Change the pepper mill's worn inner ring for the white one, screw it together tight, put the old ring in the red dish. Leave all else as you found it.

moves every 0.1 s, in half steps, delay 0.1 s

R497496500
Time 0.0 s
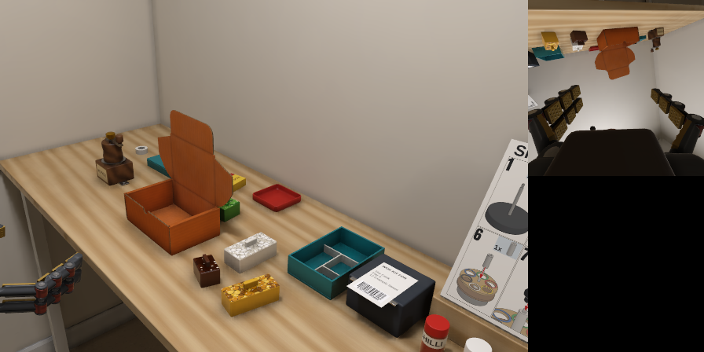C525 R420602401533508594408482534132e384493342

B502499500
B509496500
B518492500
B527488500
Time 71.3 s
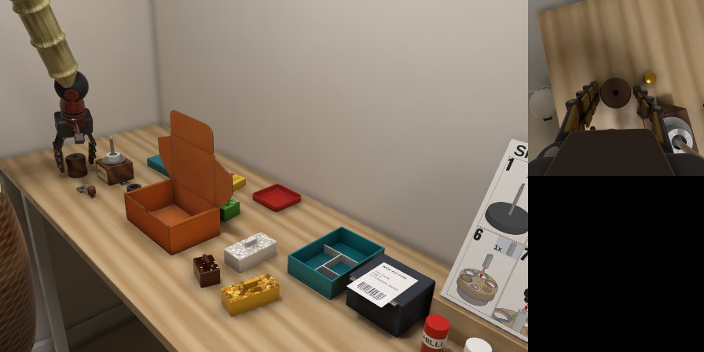C525 R362644576478591535585500553072e368493496

hold
hold
R502498499500500500460
R500498497500500500460
R500496497500500500460
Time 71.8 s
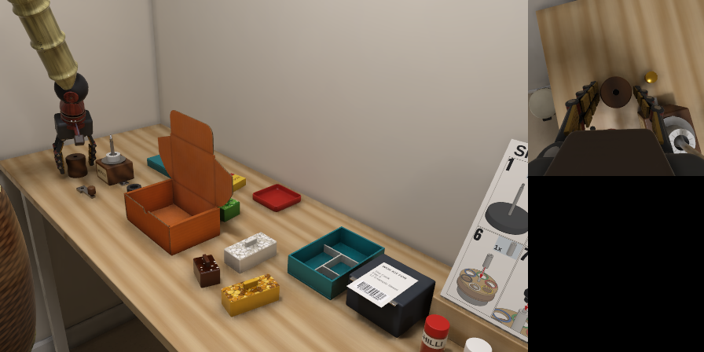C525 R362645576478591535585500552072e368494496

hold
R500496497502500499460
R500496497500500500460
R500496497501500502460
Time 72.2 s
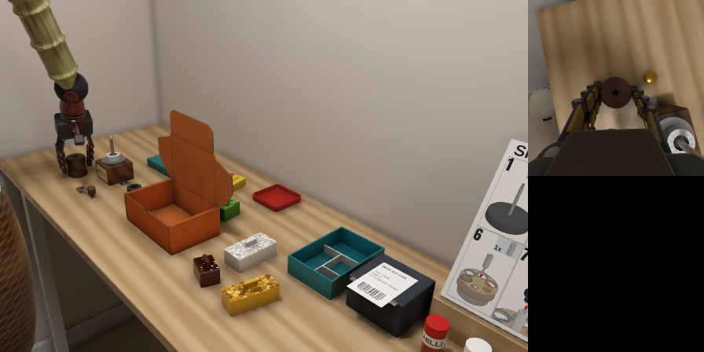C525 R362645576478591535585500552056e367494496

R500496497501500502490
R502496496500500500490
R502496496500500500490
hold
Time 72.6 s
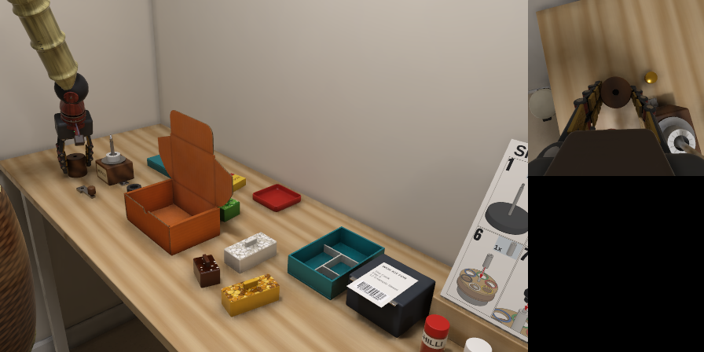C525 R362645576478591535585500552055e368494496

R500496497
hold
hold
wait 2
R500480497
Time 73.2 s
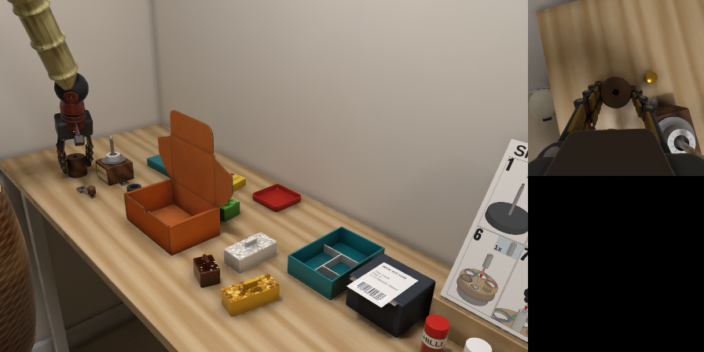C525 R362645576478591535585500552055e368494496

R502460496500502500500
R507428496500506500500
R512406493500508500500
R523392494500510500500
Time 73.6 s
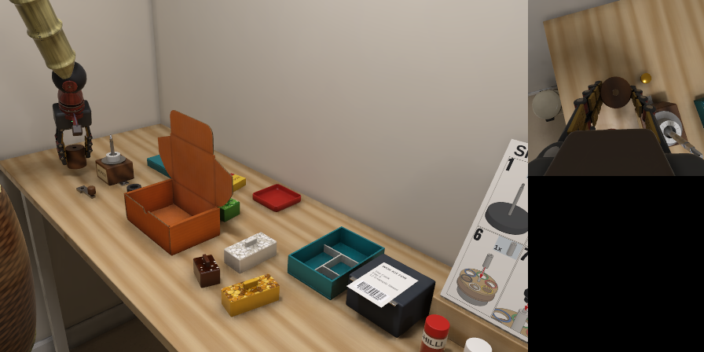C525 R363635576479591536587500550055e367488493

R534394490500512500500
R551404489498512501500
R565416488498512501500
R584434485497512500500
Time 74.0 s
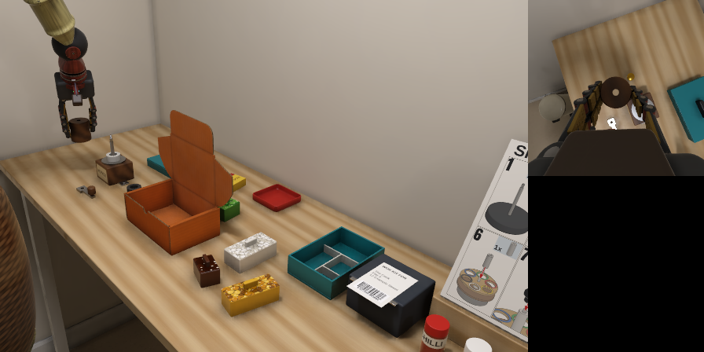C525 R371614574482591538590500543055e368472484

R593452483499512498500
R584482483500508500500
R567508484500506500500
R538534489e526526525
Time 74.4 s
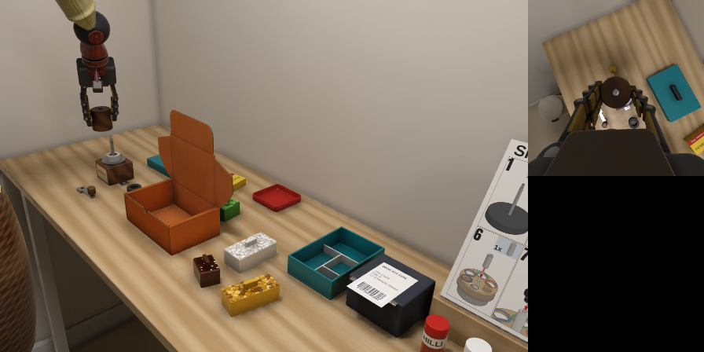C525 R388607572484591539593501537055e375466479

R516552494e518534534
R502564496e516540539
R502562496502502499500
R502540496
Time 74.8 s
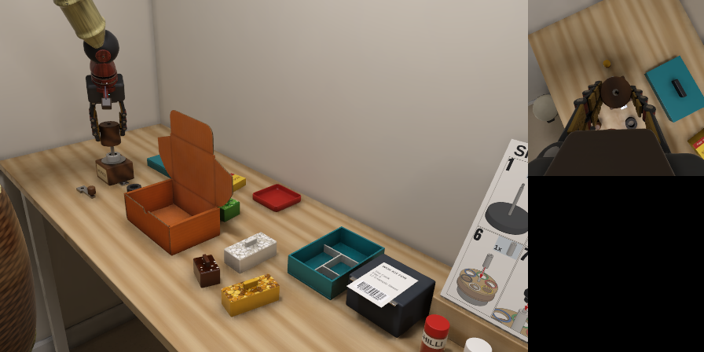C525 R391619571485591539593500536055e379472484

R503520495
R501506494
R500502497500500500500
hold
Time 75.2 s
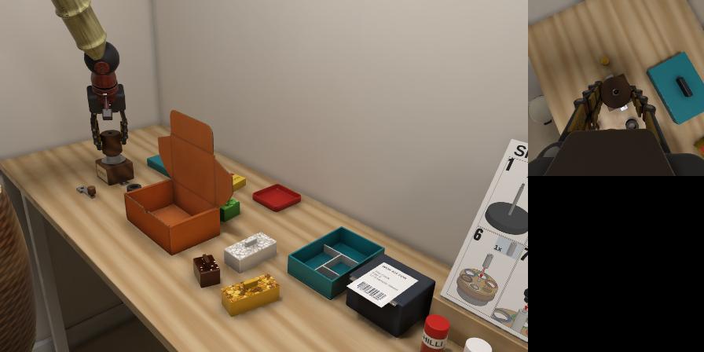C525 R392624571485591539594500535055e380476486

hold
hold
R501496494
hold
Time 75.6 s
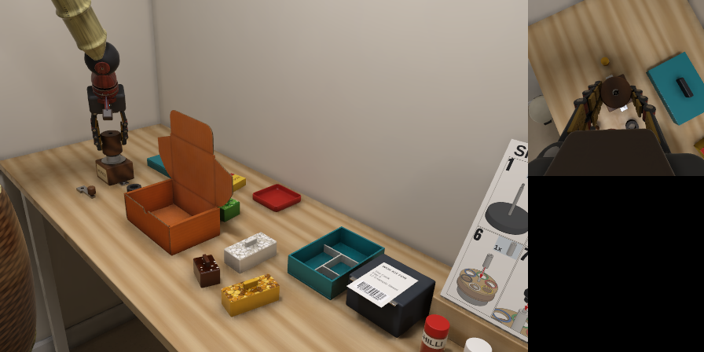C525 R392624571486591539594500535055e380477486

R500500497500494500500
R499502498500488500500
R500502497500486500500
R501500494500488500500
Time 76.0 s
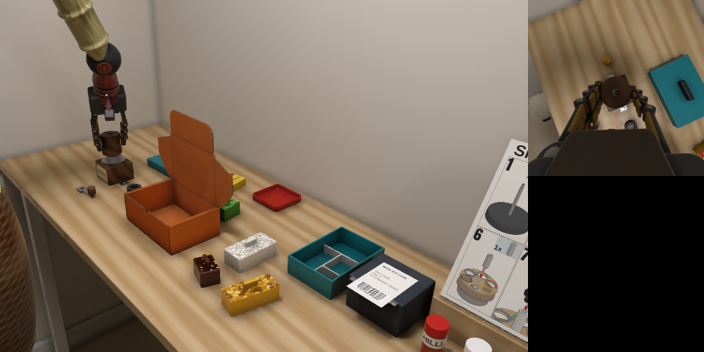C525 R391625571484591538592500540055e380477487

R501500492501504502500
R502500493500520500500
R503500495500528500500
R504500499500526500500
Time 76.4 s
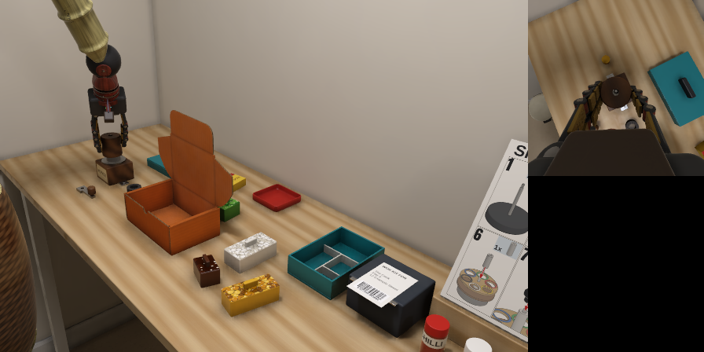C525 R392626571486591539594500534055e380478486

R501502502500516500500
R500500503
R497502500500490500500
R496502498500478500500
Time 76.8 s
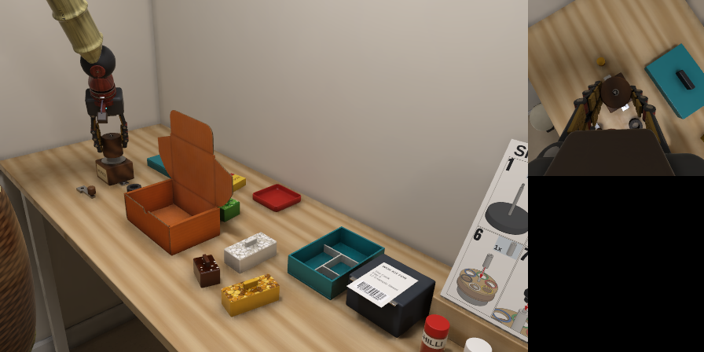C525 R392627572489591540597500526055e379478487

R498500494502472499500
R498498491501472502500
R502500490501482502500
R505502493500496500500
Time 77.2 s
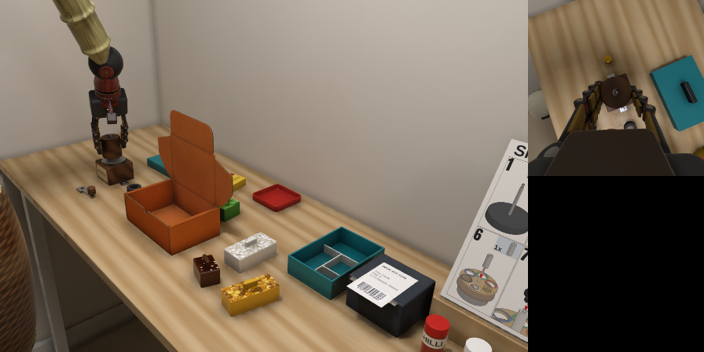C525 R392627571482591537590500544055e381479487

R505502496500512500500
R503502497500522500500
R502500499500522500500
R499498498500516500500
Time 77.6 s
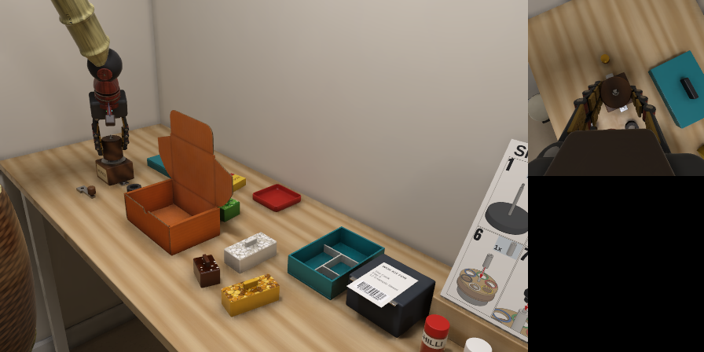C525 R392628571485591539594500535055e381480487

R499500498500504500500
R500500497500492500500
hold
hold
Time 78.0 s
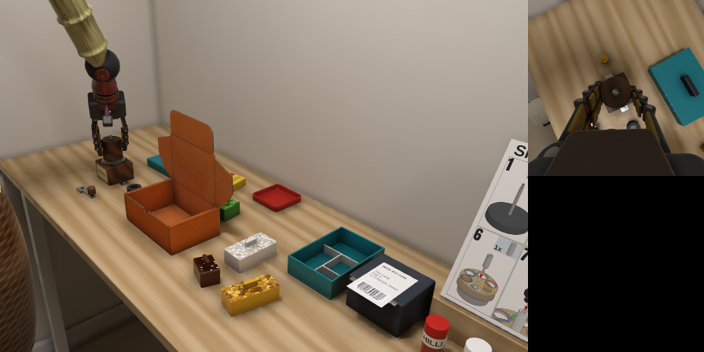C525 R392629571486591539594500535055e380480488

hold
R499498496
R497500497502494499500
R496502498502488499500
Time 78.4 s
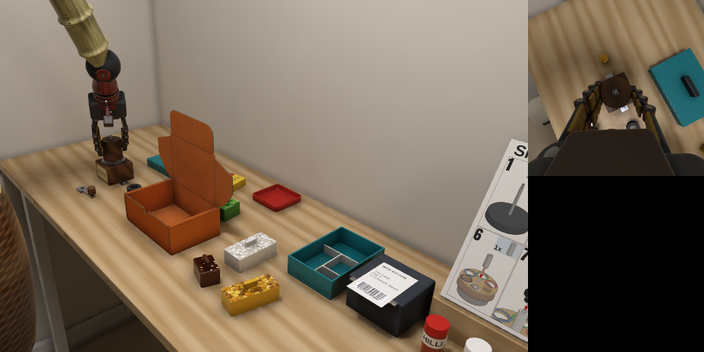C525 R392629571485591539594500535055e380480488

R497500497501486502500
R498500494501488502500
R499502493500502500500
R499502493500518500500
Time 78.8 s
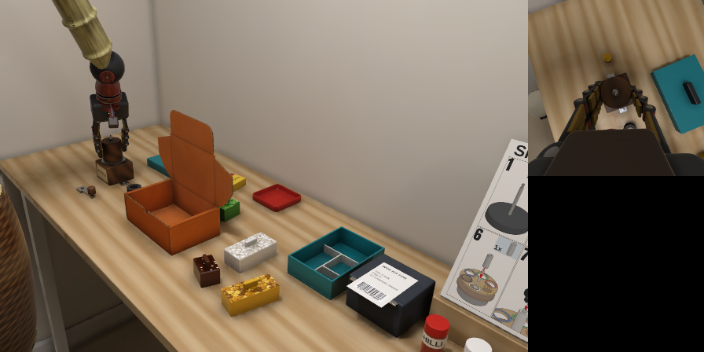C525 R392630571482591538590500543055e381482488

R501500494500528500500
R502500496500528500500
R502500499500518500500
R501502502500504500500
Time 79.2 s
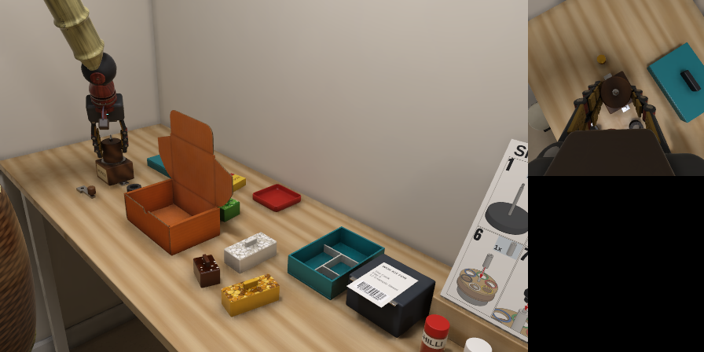C525 R392630571489591541597500526055e379481487

R498504501500490500500
R497504500500480500500
R497502497500478500500
R498502494500484500500
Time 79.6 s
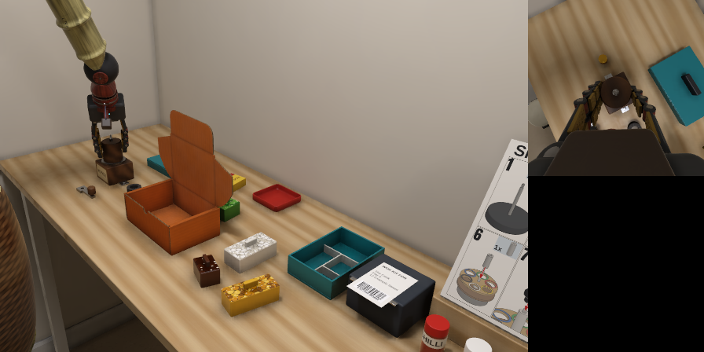C525 R392630571486591539594500534055e380481488

R499502496500496500500
R499502496500506500500
hold
hold
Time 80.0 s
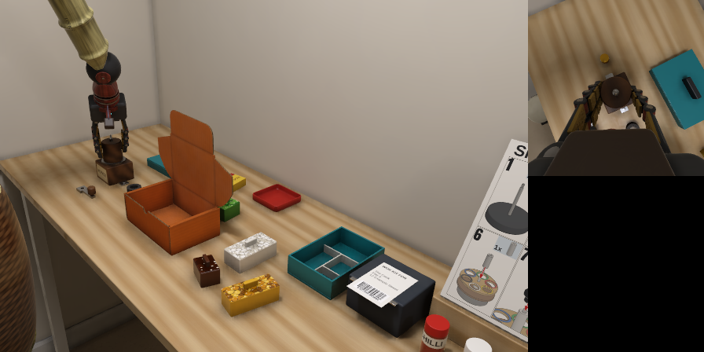C525 R392630571485591539593500536055e380482488

R499500496500502500512
R499498496
hold
hold
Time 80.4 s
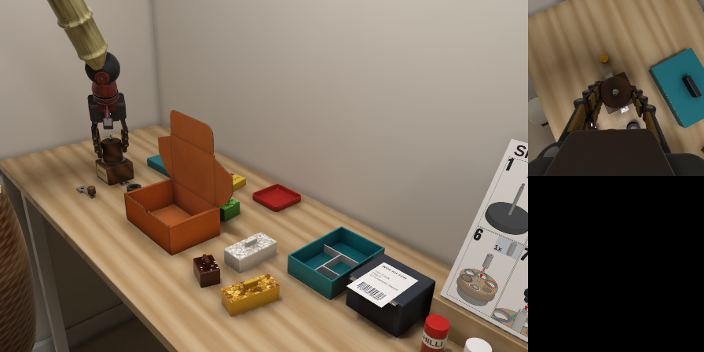C525 R392630571486591539594500535057e380482488

hold
hold
hold
hold
R503472497
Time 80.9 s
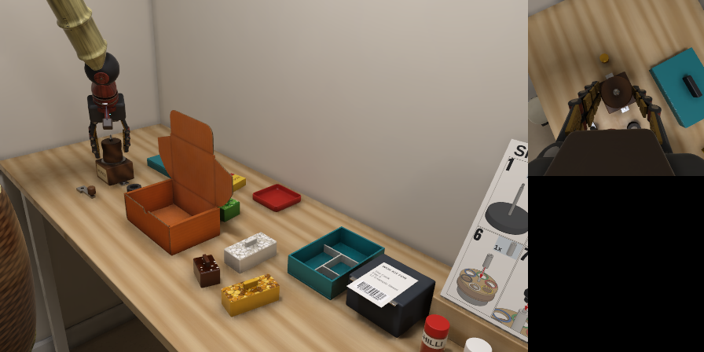C525 R391630571486591539594500535067e380482487

R500446497500498500469
R499422496497496500500
R491418486493494498500
R480430472491488495500
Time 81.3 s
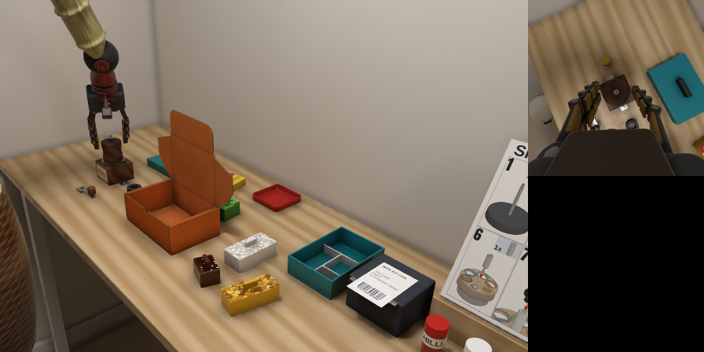C525 R391621571485591538593500536067e379475484

R466456455487484490500
R455488442483478488500
R451514437480474488500
R456540440477474488500
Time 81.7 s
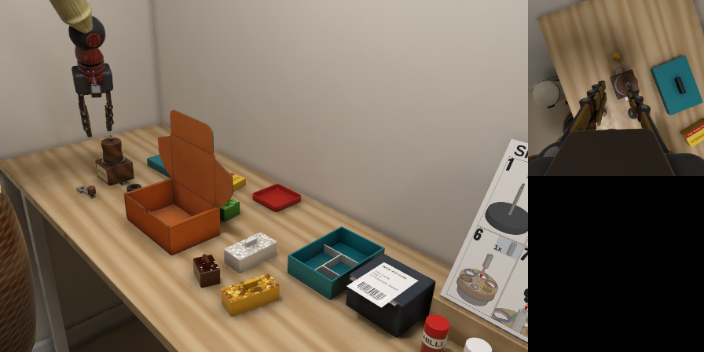C525 R385612563488595529589497546038e373465480

R464558450477474488500
R471574459479472487500
R479578468479474487500
R487574477483478488500
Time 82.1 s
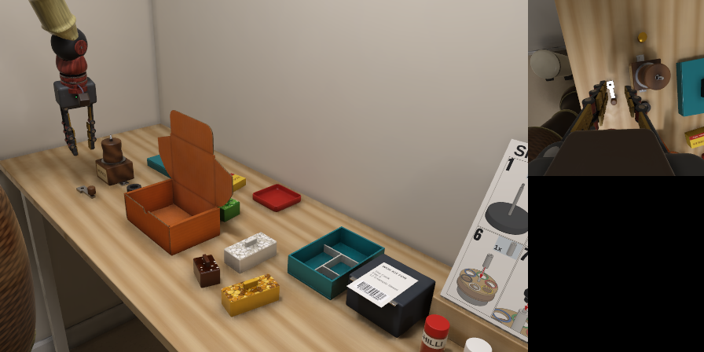C525 R377623553493599512578498563036e369468487

R493564485487482490500
R497544490492488494500
R498522494
R499508496499498498500
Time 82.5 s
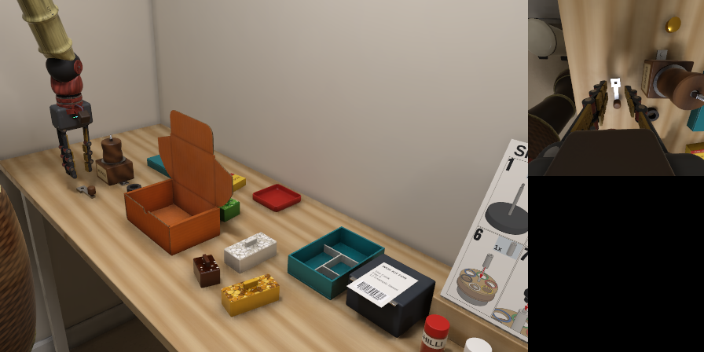C525 R375638550499600501569500573036e367478497

hold
R502498499
hold
hold
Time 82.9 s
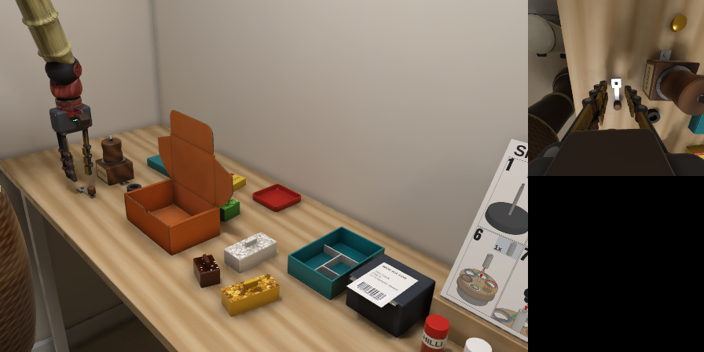C525 R375639550500600500568500574036e367479498

hold
R500518497
R499540498
R500548497
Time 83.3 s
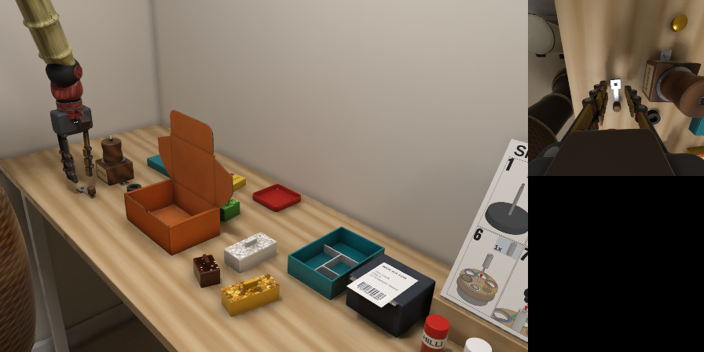C525 R375642550500600500568500573036e367480498

R502536499500502500500
R500520497
R499508496
hold
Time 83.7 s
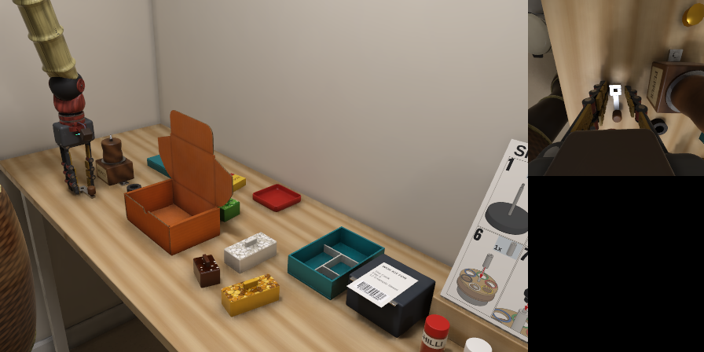C525 R375649550500600500569500573036e368487503

hold
R502498499500500500464
hold
hold
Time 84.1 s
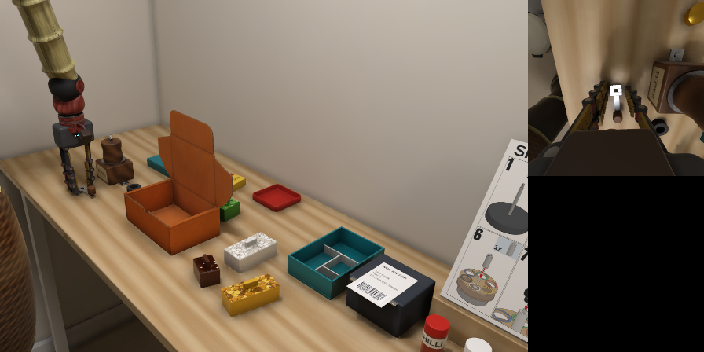C525 R375650550500600500569500573036e367487503

hold
hold
hold
hold
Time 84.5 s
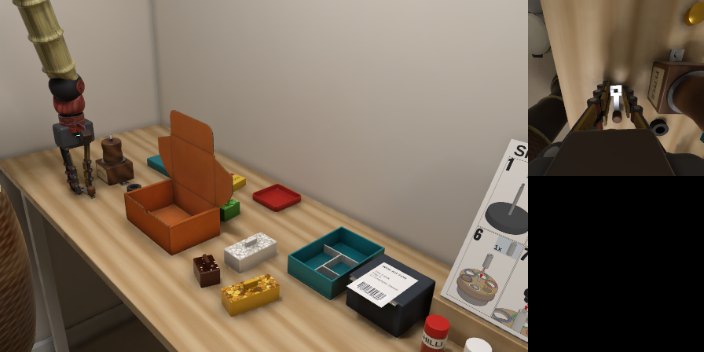C525 R375650550500600500569500573024e368487503

hold
hold
hold
R500480497
